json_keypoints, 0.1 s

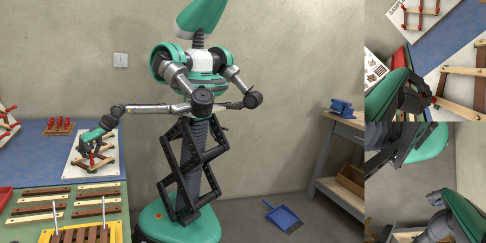R -55 -262 -18, -94 -18 -28, 29 -4 -95, 96, tips 15 -12 123, 21 106 124, 4 106 125, -13 107 122, -28 104 102. L 14 590 82, -1 2 -100, -50 -87 -1, 1, tips 15 -37 124, 22 -47 123, 6 -58 125, -10 -43 56, -22 -42 51. Base. Camera -808 951 557, 64 -69 -34, -71 -70 9
{"right": {"points": [57.7, -240.8, 15.8, -72.4, -259.7, 37.2, -38.3, -264.4, -73.6], "thumb": [15.0, -12.0, 123.1], "index": [21.1, 105.7, 124.2], "middle": [4.0, 106.4, 125.3], "ring": [-12.5, 106.7, 121.6], "little": [-28.1, 104.4, 102.2]}, "left": {"points": [15.3, 587.5, 201.7, 8.7, 580.9, 81.7, 19.0, 598.8, 81.9], "thumb": [14.9, -36.9, 123.6], "index": [22.1, -47.3, 123.4], "middle": [5.9, -57.7, 124.6], "ring": [-10.2, -43.1, 55.8], "little": [-21.9, -41.6, 50.6]}, "base": [0.0, 0.0, 0.000]}

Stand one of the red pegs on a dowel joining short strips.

{"right": {"points": [57.8, -240.0, 16.0, -72.4, -259.0, 37.5, -38.3, -263.7, -73.3], "thumb": [14.9, -12.0, 123.1], "index": [21.1, 105.6, 124.3], "middle": [3.9, 106.3, 125.3], "ring": [-12.6, 106.7, 121.6]}, "left": {"points": [16.7, 586.3, 201.4, 10.3, 579.6, 81.4, 20.2, 596.9, 81.6], "thumb": [13.9, -42.9, 121.6], "index": [21.6, -45.0, 122.4], "middle": [5.9, -52.2, 122.6], "ring": [-10.7, -43.0, 55.5], "little": [-21.5, -41.5, 50.6]}, "base": [0.0, -0.1, 0.000]}
